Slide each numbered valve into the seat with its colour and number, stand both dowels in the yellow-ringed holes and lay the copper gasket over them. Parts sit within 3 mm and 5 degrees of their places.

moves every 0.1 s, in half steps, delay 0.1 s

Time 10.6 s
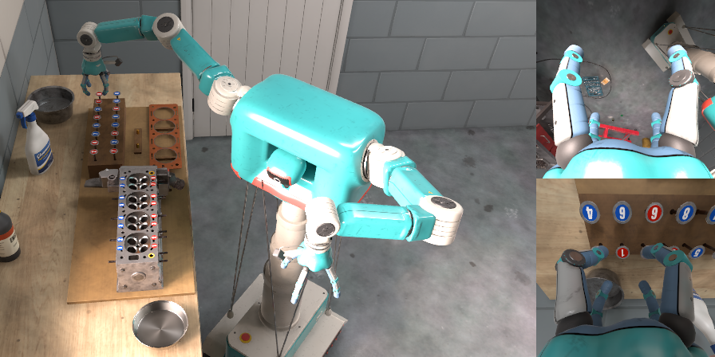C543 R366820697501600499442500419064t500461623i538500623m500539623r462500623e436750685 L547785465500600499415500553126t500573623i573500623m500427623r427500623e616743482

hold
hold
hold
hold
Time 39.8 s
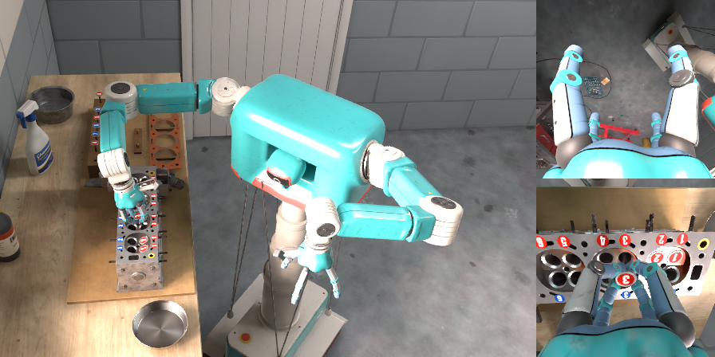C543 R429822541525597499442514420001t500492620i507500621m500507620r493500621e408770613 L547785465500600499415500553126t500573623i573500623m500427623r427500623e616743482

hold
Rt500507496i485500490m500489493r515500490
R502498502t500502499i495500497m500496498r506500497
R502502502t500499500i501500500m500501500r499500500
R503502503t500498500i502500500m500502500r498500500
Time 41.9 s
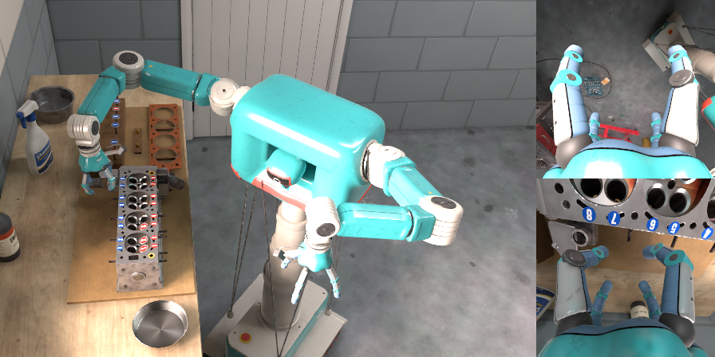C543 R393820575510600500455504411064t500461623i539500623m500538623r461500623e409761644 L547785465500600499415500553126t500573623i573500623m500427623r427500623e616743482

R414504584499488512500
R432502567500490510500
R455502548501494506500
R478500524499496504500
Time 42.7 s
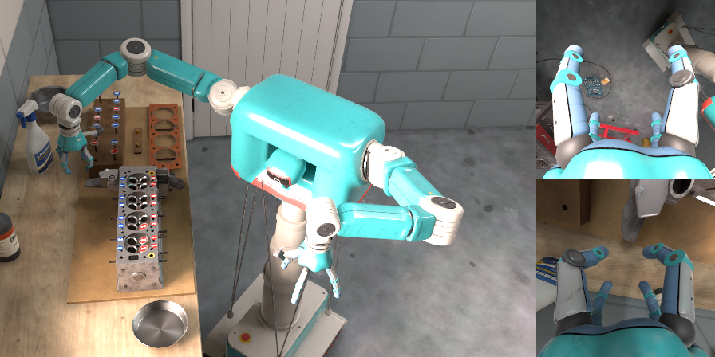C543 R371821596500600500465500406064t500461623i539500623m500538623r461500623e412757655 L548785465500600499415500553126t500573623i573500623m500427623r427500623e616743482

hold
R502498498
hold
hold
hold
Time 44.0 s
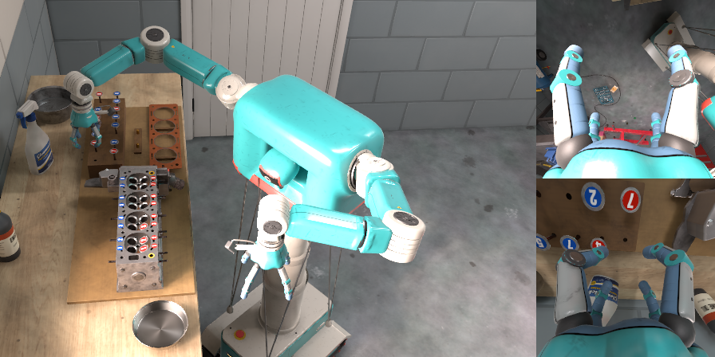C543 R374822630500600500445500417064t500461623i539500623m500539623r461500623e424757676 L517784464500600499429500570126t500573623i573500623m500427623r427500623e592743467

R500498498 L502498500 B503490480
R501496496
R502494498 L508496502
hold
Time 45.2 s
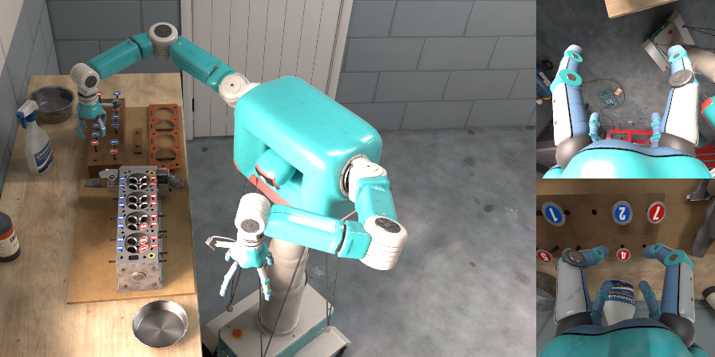C543 R375822637500600500440500420064t500461623i539500623m500538623r461500623e430758683 L510785464500600499433500574126t500573623i573500623m500427623r427500623e581743462

R499522504t500505500
R501530504t500505500
R501536504t500505500i496500500m500496500r504500500
R502540502t500505500i496500500m500496500r504500500
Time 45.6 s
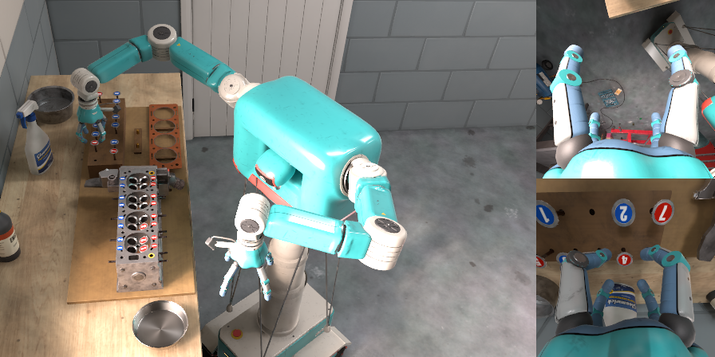C543 R375827638500600500440500420054t500467623i534500623m500534623r466500623e430759683 L510785464500600499433500574126t500573623i573500623m500427623r427500623e580743462

R500538500t500505500i496500500m500496500r504500500
R500532500t500505500i496500500m500496500r504500500
R502524502t500505500i496500500m500496500r504500500
R502514500t500505500i496500500m500496500r504500500
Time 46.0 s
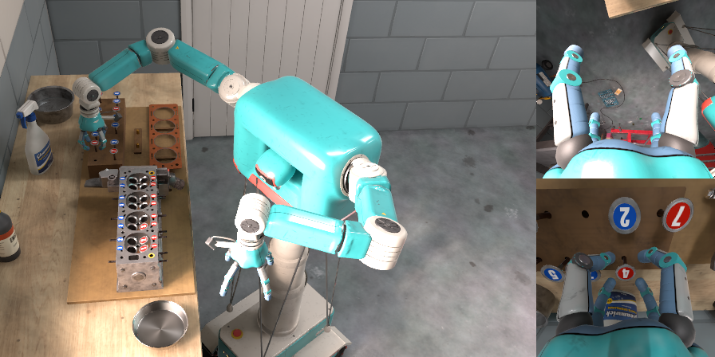C543 R375836638500600500440500420043t500473623i530500623m500530623r470500623e429762682 L510785464500600499433500574126t500573623i573500623m500427623r427500623e581743462

R502506500t500505500i496500500m500496500r504500500
Rt500505500i496500500m500496500r504500500
Rt500505500i496500500m500496500r504500500
Rt500505500i496500500m500496500r504500500
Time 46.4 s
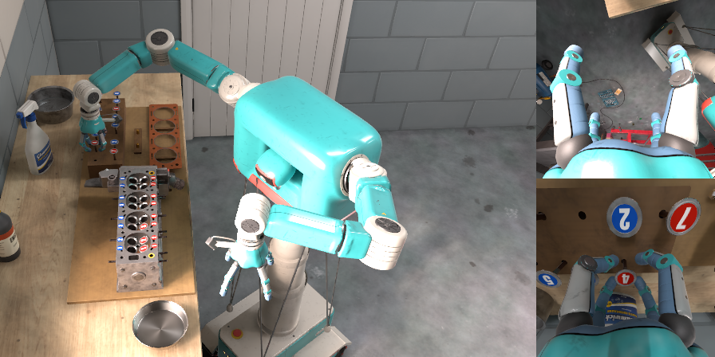C543 R375837638500600500440500420033t500479623i525500623m500525623r475500623e428763682 L510785464500600499433500574126t500573623i573500623m500427623r427500623e581743462

Rt500505500i496500500m500496500r504500500
Rt500505500i496500500m500496500r504500500
R502494502t500505500i496500500m500496500r504500500
R502486502t500505500i496500500m500496500r504500500
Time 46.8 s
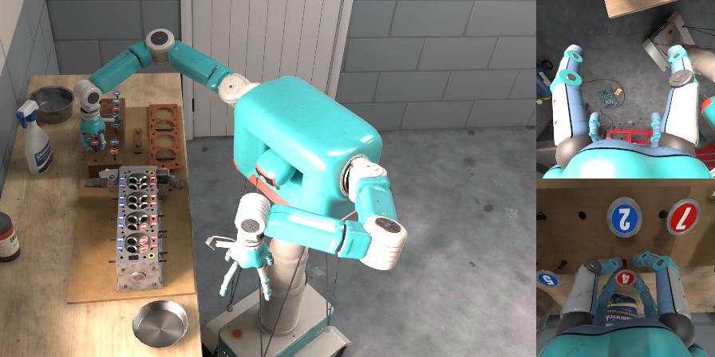C543 R375837638500600500440500420022t500485623i521500623m500521623r479500623e429763682 L510785464500600499433500574126t500573623i573500623m500427623r427500623e581743462

R500462500t500505500i496500500m500496500r504500500
R500436500t500505500i496500500m500496500r504500500
R502412500t500501499i496500500m500501500r505500500
R504394499t500500499i495500500m500501500r505500500
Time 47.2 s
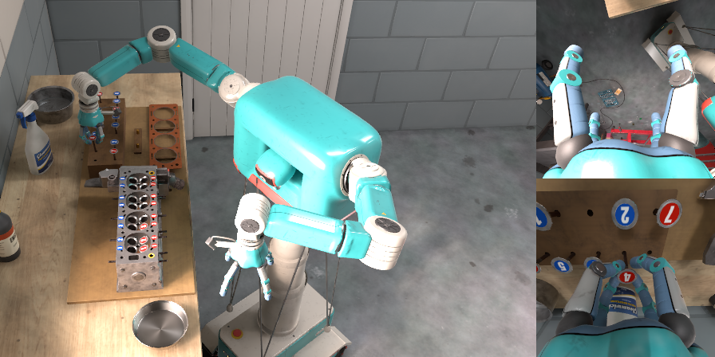C543 R375827638500600500440500420015t500490624i517500623m500518623r483500623e429760683 L510785464500600499433500574126t500573623i573500623m500427623r427500623e581743462

R510386484500500498500i495500500r505500500
R520390465i495500500r505500500
R535422432499500494500i495500500r505500500
R549456404500500492500i495500500r505500500
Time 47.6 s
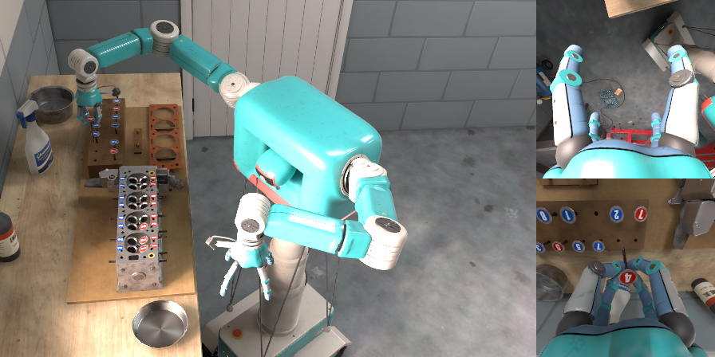C543 R378805632501600500440501420017t500489623i512500623m500520623r488500623e430755682 L510785464500600499433500574126t500573623i573500623m500427623r427500623e581743462

R555480389500500490500r506500500e466512448
R557490387498500489500t500505497i492500495m500491496r509500495e466508440
R557494387498500491500t500511494i484500489m500482491r516500489e467516436
R557494387498500491500t500515490i478500484m500476486r521500483e465518423
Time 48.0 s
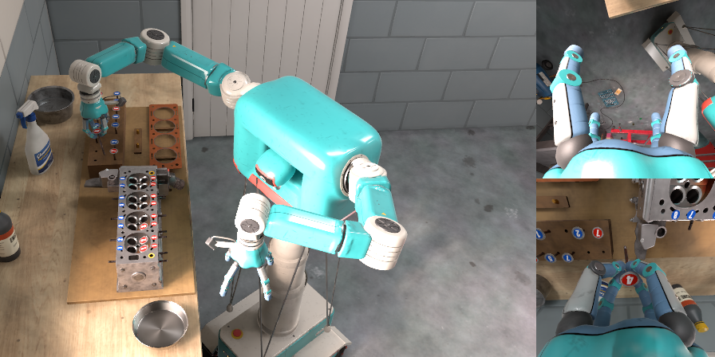C543 R390801608508600500440505420011t500491622i507500622m500516622r494500622e424757671 L510785464500600499433500574126t500573623i573500623m500427623r427500623e581743462

R556492389498500489500i481500487m500481489r518500486
R556492389500500490500t500513492i482500487
R557492387498500491500t500507496i490500494m500490495r509500494
R557494387498500491500t500499500i501500500m500500501r499500500
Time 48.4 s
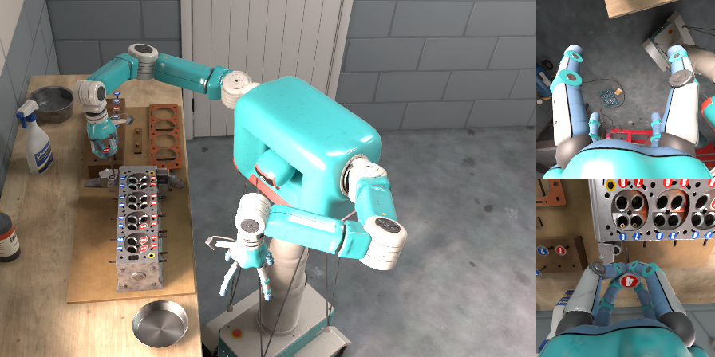C543 R402800583515599499441509420006t500493621i505500620m500513620r496500620e417761654 L510785464500600499433500574126t500573623i573500623m500427623r427500623e581743462

R556494389498500491500t500499500m500501500r498500500
R556494391498500491500i501500500r499500500
R558498394498500491500e507504401
R555506405500500492500m500499500e513504413
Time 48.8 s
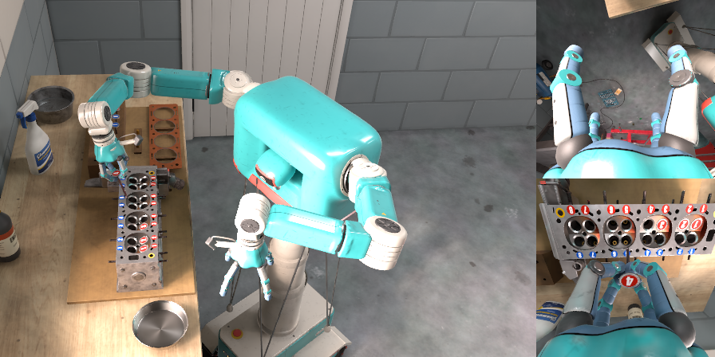C543 R414800559522598498441512420011t500491622i507500621m500515621r493500621e416763632 L510785464500600499433500574126t500573623i573500623m500427623r427500623e581743462

R541522441e509512447
R525534477498500498500i499500500e502520480
R511524498t500502500i498500500r502500500
R503506503
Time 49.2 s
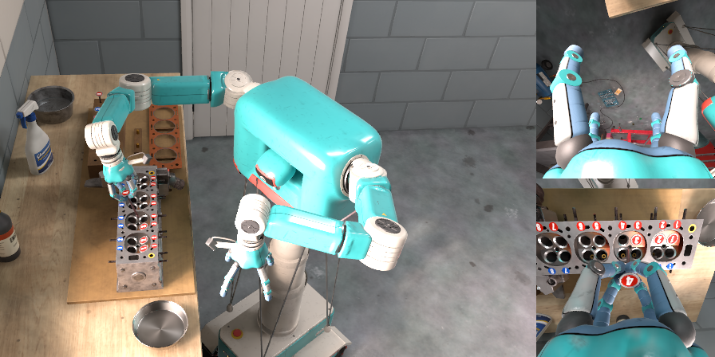C543 R422805548525597499442514420011t500490622i507500621m500515622r493500621e417765619 L510785464500600499433500574126t500573623i573500623m500427623r427500623e581743462

Ri498500499r502500499
R502496500m500498499
Rt500502499i498500499
Rr502500499
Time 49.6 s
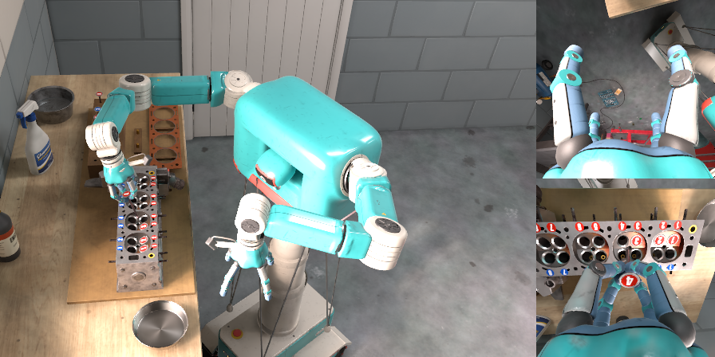C543 R422806548525597498442513420011t500491622i507500622m500515622r494500621e417766619 L510785464500600499433500574126t500573623i573500623m500427623r427500623e581743462

R502496502
R501496504
Rt500502499
R502496502
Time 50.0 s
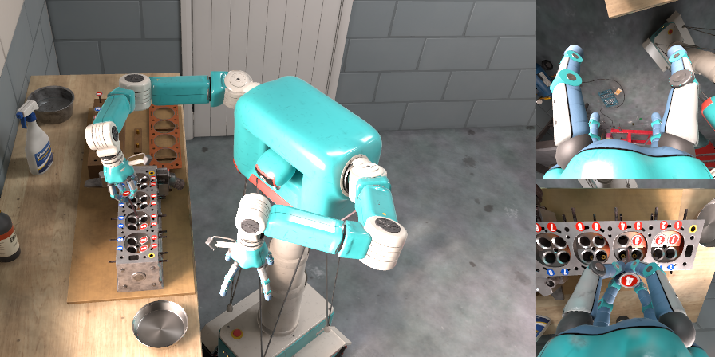C543 R422805548525597498442513420011t500491622i507500622m500515622r493500622e417766620 L510785464500600499433500574126t500573623i573500623m500427623r427500623e581743462

hold
hold
hold
hold
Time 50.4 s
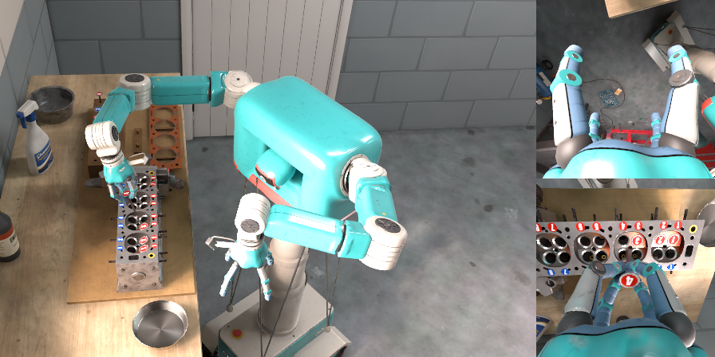C543 R422805548525597498442513420011t500491622i507500622m500515622r493500622e417766620 L510785464500600499433500574126t500573623i573500623m500427623r427500623e581743462

hold
hold
hold
R502488502505498497500
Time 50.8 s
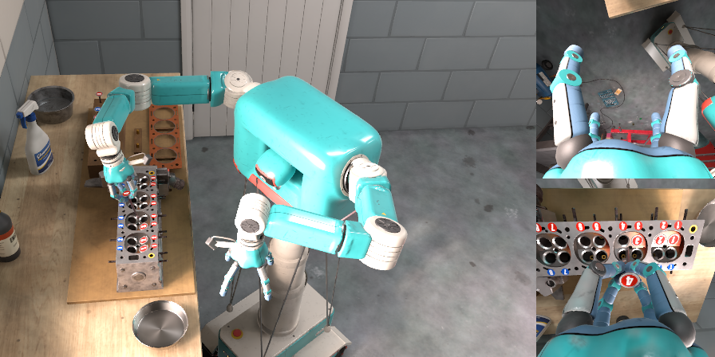C543 R422805548525597498442513420011t500491622i507500622m500515622r493500622e417766620 L510785464500600499433500574126t500573623i573500623m500427623r427500623e581743462

R502480502507498495500
R503488503507498495500
R507500504507498495500
hold
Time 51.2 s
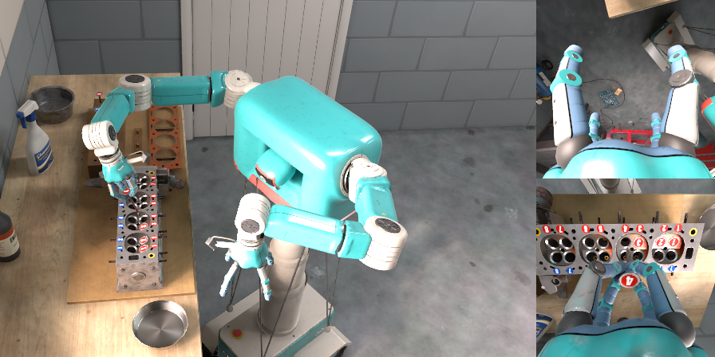C543 R423803548528596503444519420011t500491622i507500622m500515622r493500622e418765617 L510785464500600499433500574126t500573623i573500623m500427623r427500623e581743462

R502498502502500498500
hold
hold
hold
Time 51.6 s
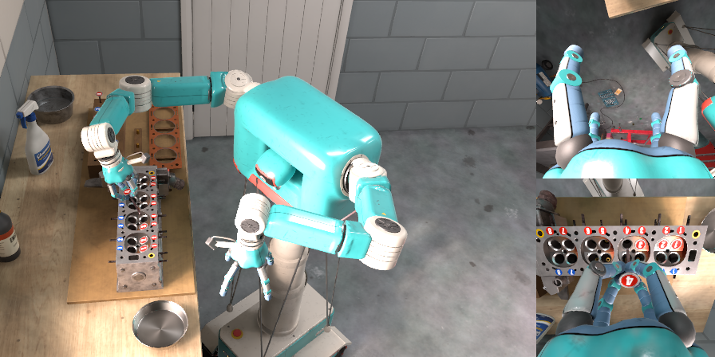C543 R423804549529595505444521420011t500491622i507500622m500515622r493500622e418765616 L510785464500600499433500574126t500573623i573500623m500427623r427500623e581743462

hold
hold
hold
R510516502
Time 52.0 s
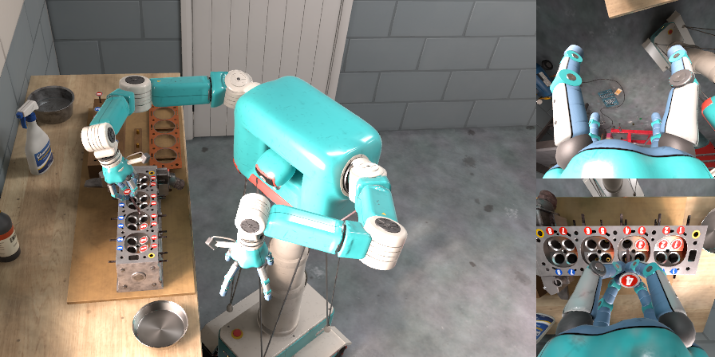C543 R423804549529595505444521420011t500491622i507500622m500515622r493500622e418765616 L510785464500600499433500574126t500573623i573500623m500427623r427500623e581743462

R516534503
R518546504
R518550504
R522558505
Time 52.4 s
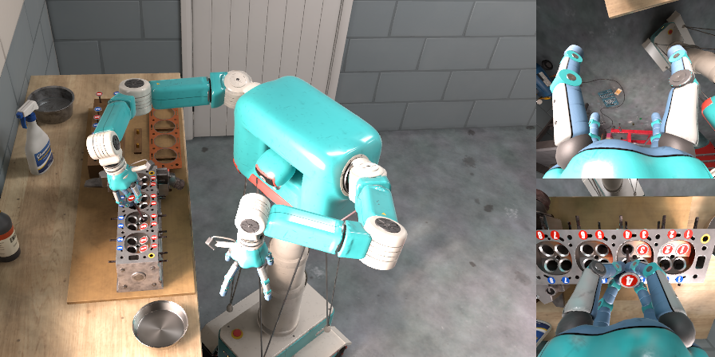C543 R426812549529595505444521420011t500491622i507500622m500515622r494500622e418769617 L510785464500600499433500574126t500573623i573500623m500427623r427500623e581743462

R522558505
R513536505
R505510503
hold
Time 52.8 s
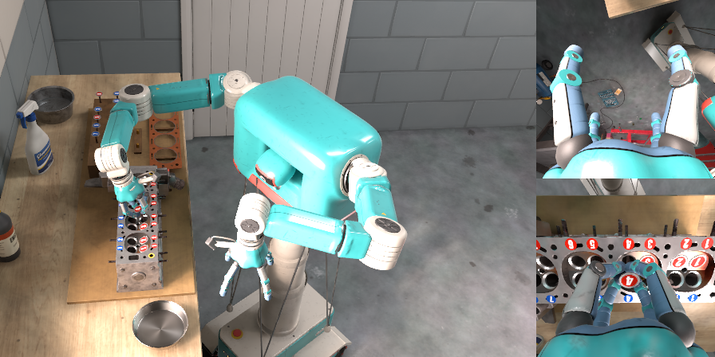C543 R429822550529595505444521420011t500491622i507500622m500515622r494500622e418775619 L510785464500600499433500574126t500573623i573500623m500427623r427500623e581743462

R502496500
hold
hold
hold
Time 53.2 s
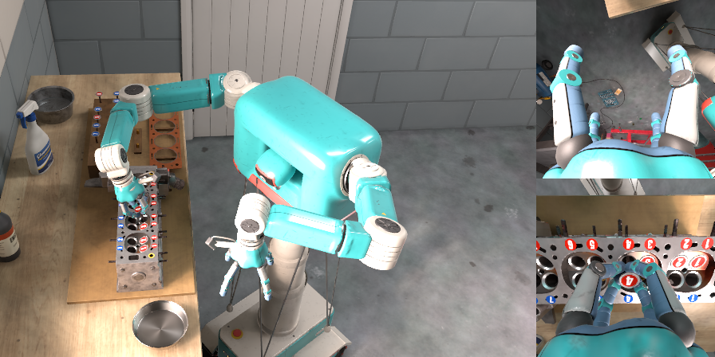C543 R429822550529595505444521420011t500491622i507500622m500515622r494500622e418775619 L510785464500600499433500574126t500573623i573500623m500427623r427500623e581743462

R502496500
hold
hold
hold
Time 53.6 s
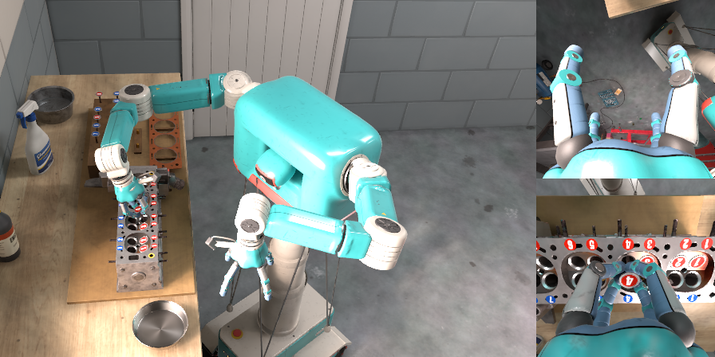C543 R429822550529595505444521420011t500491622i507500622m500515622r494500622e418775619 L510785464500600499433500574126t500573623i573500623m500427623r427500623e581743462

hold
hold
hold
hold
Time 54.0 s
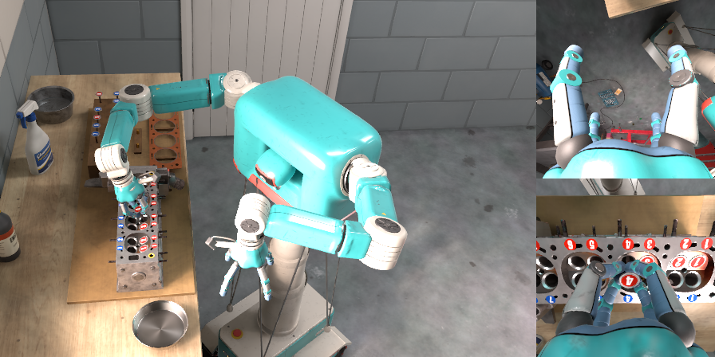C543 R429822550529595505444521420011t500491622i507500622m500515622r494500622e418775619 L510785464500600499433500574126t500573623i573500623m500427623r427500623e581743462

hold
hold
hold
hold
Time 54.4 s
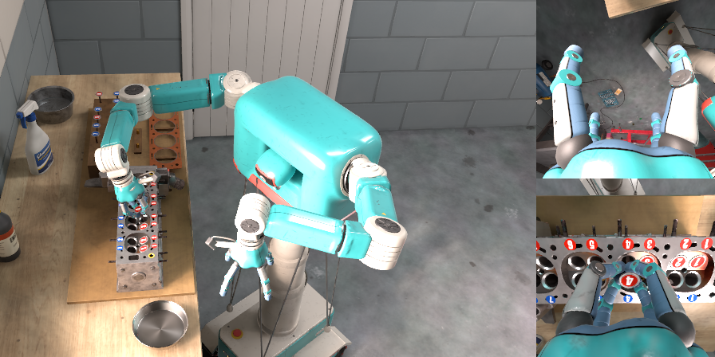C543 R429822550529595505444521420011t500491622i507500622m500515622r494500622e418775619 L510785464500600499433500574126t500573623i573500623m500427623r427500623e581743462

hold
hold
hold
hold
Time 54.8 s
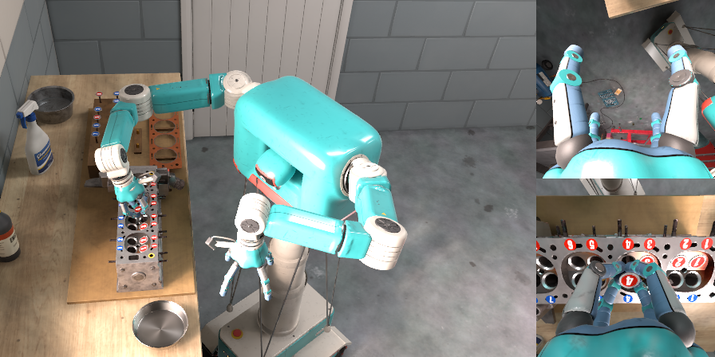C543 R429822550529595505444521420011t500491622i507500622m500515622r494500622e418775619 L510785464500600499433500574126t500573623i573500623m500427623r427500623e581743462

hold
hold
hold
hold
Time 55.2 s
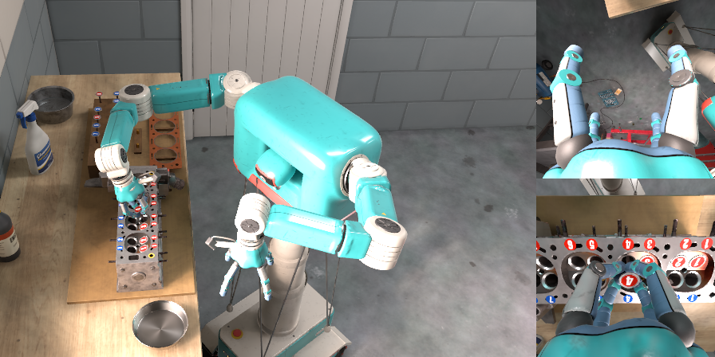C543 R429822550529595505444521420011t500491622i507500622m500515622r494500622e418775619 L510785464500600499433500574126t500573623i573500623m500427623r427500623e581743462

hold
hold
hold
hold
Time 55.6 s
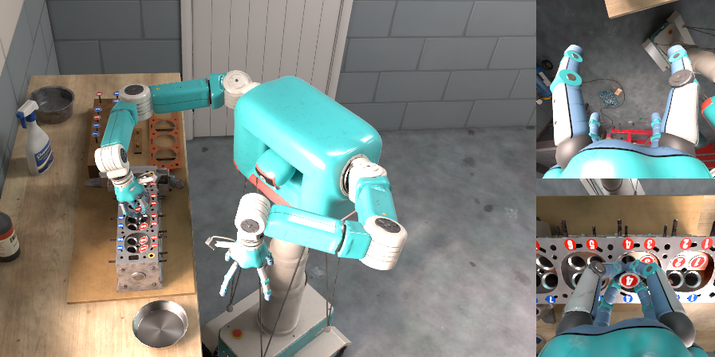C543 R429822550529595505444521420011t500491622i507500622m500515622r494500622e418775619 L510785464500600499433500574126t500573623i573500623m500427623r427500623e581743462

hold
R502500500
R504502501t500498500i502500500m500501500r498500500
R504502501t500489501i513500501m500508501r487500501
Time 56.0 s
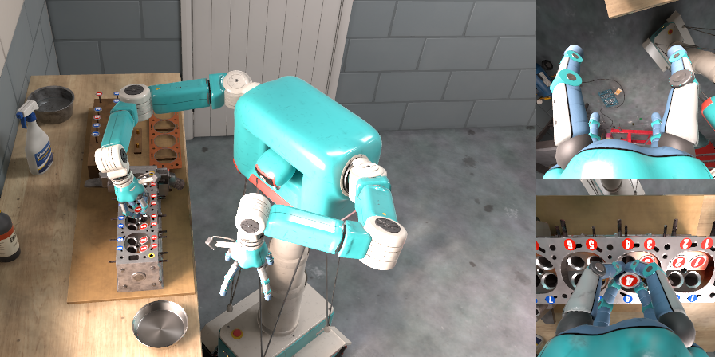C543 R429823550529595505444521420011t500491622i507500622m500515622r494500622e418775619 L510785464500600499433500574126t500573623i573500623m500427623r427500623e581743462

R503502503t500481501i521500502m500513502r479500502
Rt500482500i520500501m500513501r479500501
R502500500t500489500r486500501
R502500500i507500500
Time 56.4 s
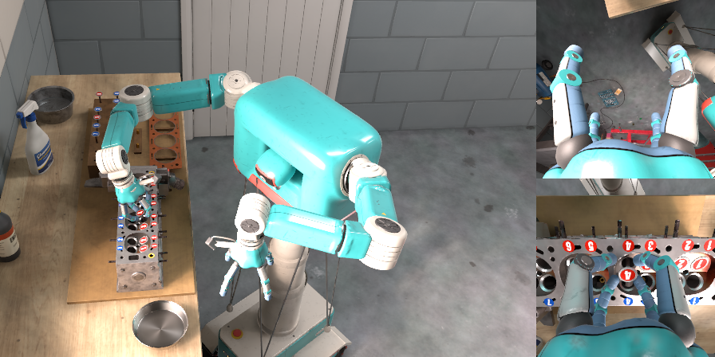C543 R429823550529595505444521420040t500473623i525500623m500527623r475500623e418776619 L510785464500600499433500574126t500573623i573500623m500427623r427500623e581743462

R502496502
R494476507r498500500
R484458517e495470513
R468462553499500504500e489474551
